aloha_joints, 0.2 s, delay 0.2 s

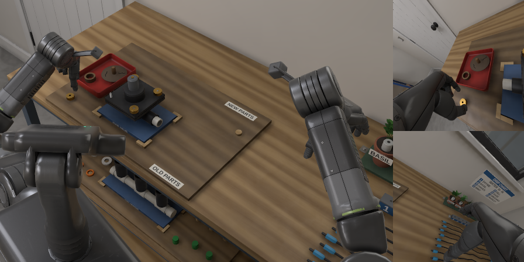R joints 117 27 -76 85 -103 96 -124, 543 -99 330, 0 0 -100, 100 0 0, 96, tips 15 -12 123, 21 106 124, 4 106 125, -13 107 122, -28 104 102. L joints -12 67 42 101 42 -92 42, 350 655 91, -3 2 -100, -57 -82 0, 21, tips 15 -21 125, 16 -71 125, 6 -43 74, -10 -40 66, -21 -39 59. Torso joints 256. Base. Camera -89 -452 1061, 44 53 -72, 77 -64 0
[-0.202, 1.166, 0.729, 1.770, 0.729, -1.612, 0.727, 0.22, 0.015, -0.021, 0.125, 0.016, -0.071, 0.125, 0.006, -0.043, 0.074, -0.010, -0.040, 0.066, -0.021, -0.039, 0.059, 2.037, 0.473, -1.327, 1.490, -1.805, 1.675, -2.164, 1.00, 0.015, -0.012, 0.123, 0.021, 0.106, 0.124, 0.004, 0.106, 0.125, -0.013, 0.107, 0.122, -0.028, 0.104, 0.102, 0.256, 0.000, 0.000, 0.000]

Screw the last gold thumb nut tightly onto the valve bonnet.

[-0.253, 1.057, 0.816, 1.735, 0.694, -1.528, 0.627, 0.22, 0.015, -0.021, 0.125, 0.015, -0.072, 0.125, 0.006, -0.044, 0.073, -0.010, -0.040, 0.065, -0.021, -0.039, 0.059, 2.038, 0.473, -1.327, 1.490, -1.805, 1.675, -2.165, 1.00, 0.015, -0.012, 0.123, 0.021, 0.106, 0.124, 0.004, 0.106, 0.125, -0.013, 0.107, 0.122, -0.028, 0.104, 0.102, 0.255, 0.000, 0.000, 0.000]
